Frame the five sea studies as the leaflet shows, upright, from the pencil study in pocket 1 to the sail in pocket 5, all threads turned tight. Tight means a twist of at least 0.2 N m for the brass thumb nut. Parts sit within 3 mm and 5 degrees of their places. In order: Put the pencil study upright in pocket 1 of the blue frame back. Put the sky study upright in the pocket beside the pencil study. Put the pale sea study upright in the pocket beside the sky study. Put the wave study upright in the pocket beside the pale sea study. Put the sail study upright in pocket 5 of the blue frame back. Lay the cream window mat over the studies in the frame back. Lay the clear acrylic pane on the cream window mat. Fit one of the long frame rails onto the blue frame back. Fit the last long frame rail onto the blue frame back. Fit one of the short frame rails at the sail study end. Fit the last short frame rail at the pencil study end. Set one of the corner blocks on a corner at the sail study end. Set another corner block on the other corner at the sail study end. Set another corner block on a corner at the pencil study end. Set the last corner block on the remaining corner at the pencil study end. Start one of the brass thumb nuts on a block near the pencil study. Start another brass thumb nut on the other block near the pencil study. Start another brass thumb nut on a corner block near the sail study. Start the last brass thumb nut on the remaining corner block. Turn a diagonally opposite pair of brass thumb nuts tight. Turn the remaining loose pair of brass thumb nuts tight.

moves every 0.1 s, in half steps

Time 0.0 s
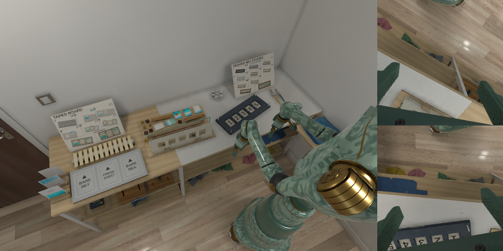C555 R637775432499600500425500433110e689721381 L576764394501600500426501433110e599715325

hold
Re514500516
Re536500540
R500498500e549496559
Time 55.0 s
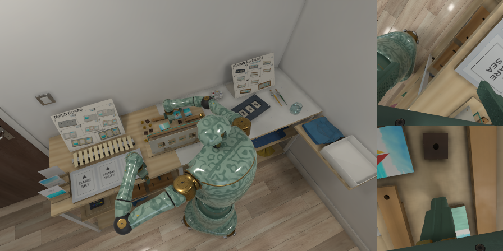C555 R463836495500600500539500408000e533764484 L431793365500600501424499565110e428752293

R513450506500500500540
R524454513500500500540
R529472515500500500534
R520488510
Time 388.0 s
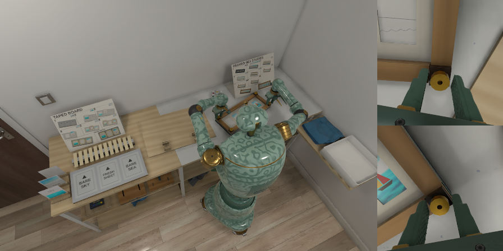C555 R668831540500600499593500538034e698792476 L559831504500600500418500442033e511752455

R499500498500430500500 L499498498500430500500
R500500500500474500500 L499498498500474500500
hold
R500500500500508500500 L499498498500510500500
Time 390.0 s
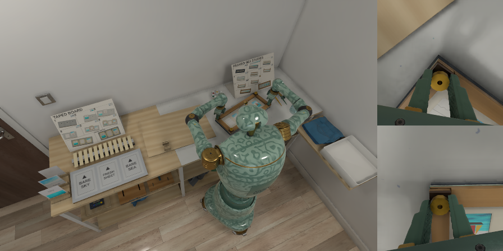C555 R668831540500600499427500431024e702782476 L559832504500600500556500583023e506776454

R501498497500616500500 L503496497498616501500
R501498497500616500500 L503496497498616501500
R501498497499616498500 L501496497498616501500
R501498497501618497500 L501496497498618501500
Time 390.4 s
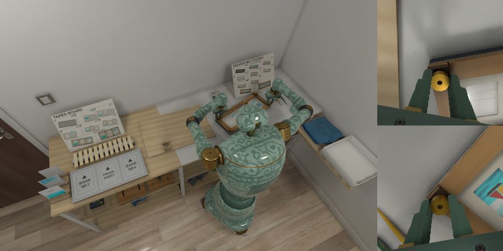C555 R668831540500600499400500509024e702780476 L559832504499600500599501513023e507782454

R501498497501616497500 L501496497498616501500
R501498497502616499500 L499496498500616500500
R501498497500616500500 L499496498500616500500
R501498497500616500500 L499496498498618501500
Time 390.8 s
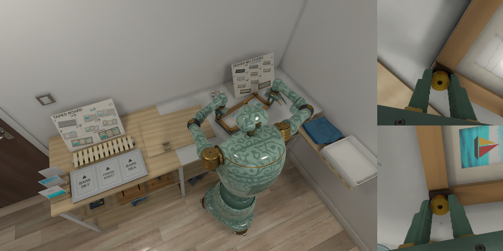C555 R668831540500600499440501580024e702778476 L560832504500600500576501435023e509788453

R501498497501616497500 L497496499498618501500
R501498497501610497500 L497496499498610501500
R501498497500572500500 L497496499500570500500
R501498497500528500500
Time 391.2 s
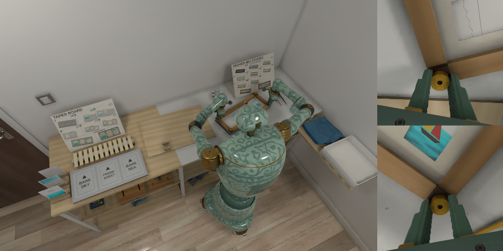C555 R668831540500600499505501600024e703777476 L560832504500600500517500401023e511792452

hold
hold
R499498498500500500510 L496496499500500500510
hold
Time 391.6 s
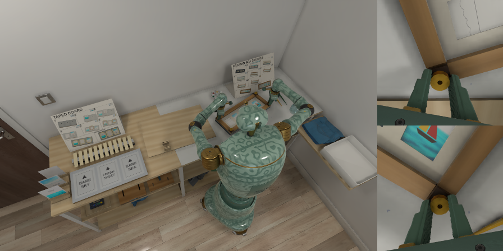C555 R669831540500600499510501599033e703777476 L559832504500600500512500401033e511792452

hold
hold
R500498500500492500500 L502500499500490500500
R500498500500452500500 L501498497500452500500
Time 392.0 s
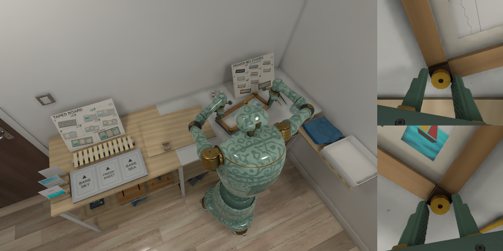C555 R669831540500600499508501600034e703777476 L559831504500600500514500401033e511792452

R499498498500410500500 L501498497500410500500
R499500498500388500500 L499498498500388500500
R499498498501384502500 L500498500500386500500
R500498500499382503500 L500498500502384499500
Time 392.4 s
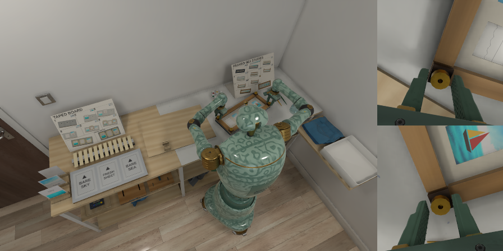C555 R668831540500600500439500579034e703778476 L559831504500600500576500436033e508786453

R500498500498384501500 L501498497502384499500
R499500498500384500500 L501500497500382500500
R499498498500386500500 L499498498500384500500
R502498499500384500500 L500498500500384500500
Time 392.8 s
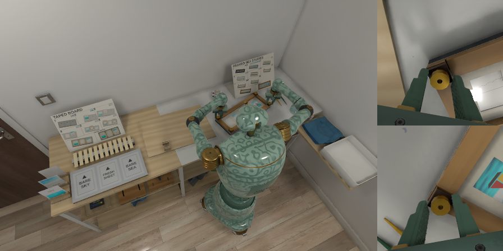C555 R669831540500600499400500507034e702780476 L559831504500600500599500515033e507780454

R500498500498384501500 L499498498500386500500
R499500498498384501500 L501498497500384500500
R499500498501384502500 L501498497502384499500
R500498500501382502500 L502498499502382499500
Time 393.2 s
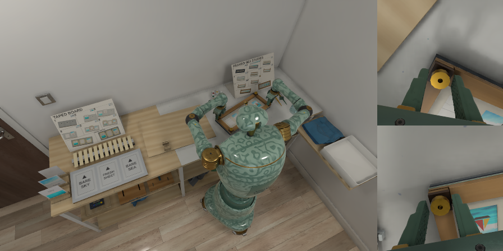C555 R668831540500600499428499430034e702782476 L559831504500600500554500584033e506774454

R500498500500384500500 L499498498500384500500
R499498498500384500500 L499498498500384500500
R499498498500384500500 L499498498500384500500
R501498497500382500500 L502498499500384500500
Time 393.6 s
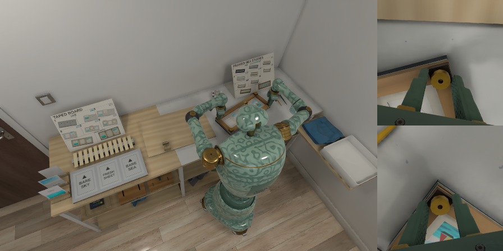C555 R668831540500600499494499400034e701783476 L559831504500600500484500599033e506768455

R500500500500384500500e494520500 L502498499500386500500
R500500500498384501500 L502498499500384500500
R500500500498386501500 L499498498500384500500
R499498498501384502500 L499498498500384500500
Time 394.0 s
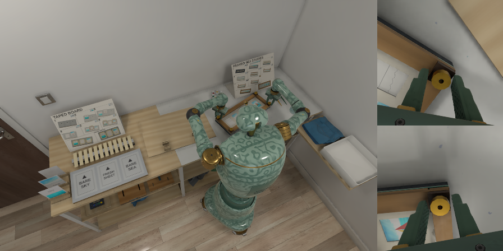C555 R668831540500600499578499437034e700787477 L559831504500600500410500544033e508761455

R499498498501384502500 L499498498500384500500
R499498498500384500500 L501500497501384502500
R500500500500382500500e490524501 L499500498501384502500
R502498499500382500500 L499498498500384500500
